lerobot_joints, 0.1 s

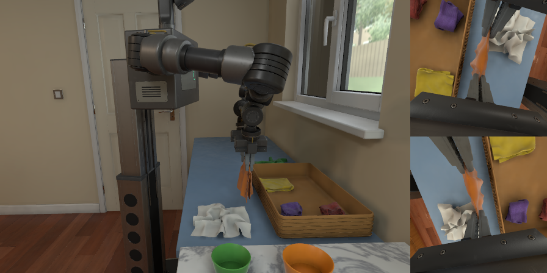R joints 82 21 -108 119 -67 -16 84, 383 -104 974, -4 14 -99, 98 20 -1, 4. L joints 76 8 -103 117 -67 -26 114, 361 -5 973, 5 -26 -96, -98 -20 1, 4. Torso joints 896. Base. Camera 411 -1007 1299, -20 95 -22, 98 21 -2
{"right_j1.pos": 81.7, "right_j2.pos": 20.5, "right_j3.pos": -107.8, "right_j4.pos": 118.8, "right_j5.pos": -67.0, "right_j6.pos": -15.6, "right_j7.pos": 83.6, "right_grip.pos": 4, "left_j1.pos": 76.2, "left_j2.pos": 8.4, "left_j3.pos": -103.4, "left_j4.pos": 116.6, "left_j5.pos": -67.3, "left_j6.pos": -25.9, "left_j7.pos": 114.3, "left_grip.pos": 3, "t1.pos": 895.8, "forward.pos": 0.0, "left.pos": 0.0, "turn_left.pos": 0.0}

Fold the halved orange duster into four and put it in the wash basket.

{"right_j1.pos": 79.2, "right_j2.pos": 19.9, "right_j3.pos": -108.5, "right_j4.pos": 113.9, "right_j5.pos": -65.2, "right_j6.pos": -16.8, "right_j7.pos": 78.5, "right_grip.pos": 0, "left_j1.pos": 73.8, "left_j2.pos": 9.9, "left_j3.pos": -104.1, "left_j4.pos": 112.7, "left_j5.pos": -64.8, "left_j6.pos": -26.7, "left_j7.pos": 108.6, "left_grip.pos": 5, "t1.pos": 895.9, "forward.pos": 0.1, "left.pos": 0.0, "turn_left.pos": 0.0}
